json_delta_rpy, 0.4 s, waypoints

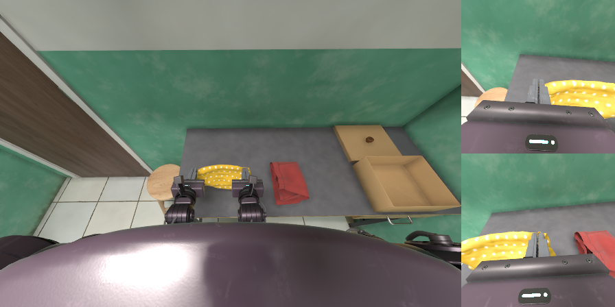R 395 -60 192, 90 0 -43, 0 -100 0, 2. L 394 152 193, 91 1 -42, 1 -100 0, 1. Base. Head 0 58. Camera 121 0 772, 53 0 -85, 0 -100 0

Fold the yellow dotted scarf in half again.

{"right": {"position": {"x": 9.3, "y": 0.5, "z": -23.2}, "grip": 0.00}, "left": {"position": {"x": 9.8, "y": 0.3, "z": -24.0}, "grip": 0.00}}
